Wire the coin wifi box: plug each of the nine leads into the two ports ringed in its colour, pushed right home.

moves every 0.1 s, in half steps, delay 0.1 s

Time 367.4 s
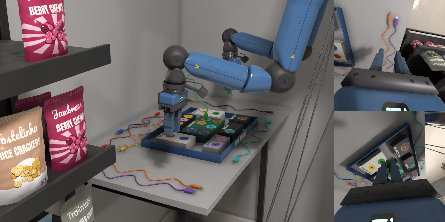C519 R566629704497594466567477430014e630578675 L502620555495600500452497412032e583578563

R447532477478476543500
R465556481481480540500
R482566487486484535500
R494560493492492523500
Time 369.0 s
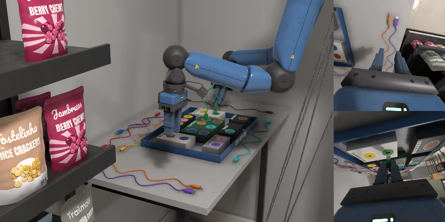C519 R551644698469574441588500453014e626577680 L502620555495600500452497412032e583578563

R502518501
R501516503503500499500
R499512502
R502512501
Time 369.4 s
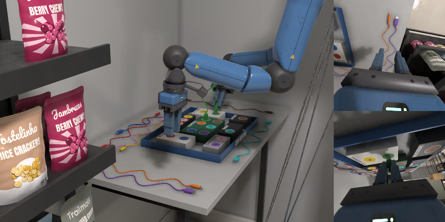C519 R552647698469574441588500453014e625576681 L502620555495600500452497412032e583578563

R502512501503500499500
hold
hold
R503516504
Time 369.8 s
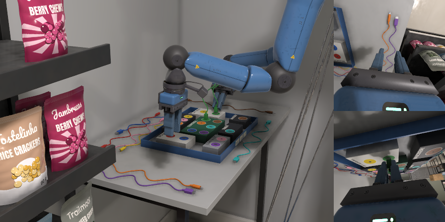C519 R551649698469575441588500453014e624576682 L502620555495600500452497412032e583578563

R503524504504500497500
R503524504
R503524504
hold
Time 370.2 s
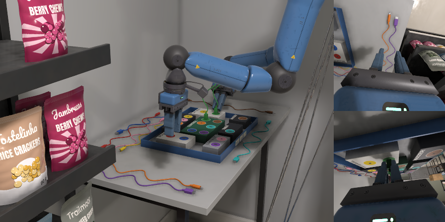C519 R551650698468574441589501454014e623576683 L503620554495600500452497412032e583578563

R503522504
R503514504
R503506504
R501502503504500497500
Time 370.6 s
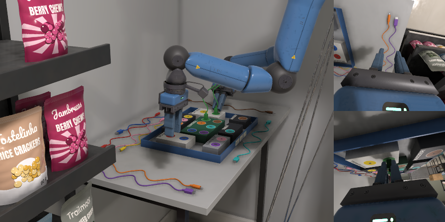C519 R551650698468574441589501454014e623576683 L503620554495600500452497412032e583578563

R501500503
hold
hold
hold
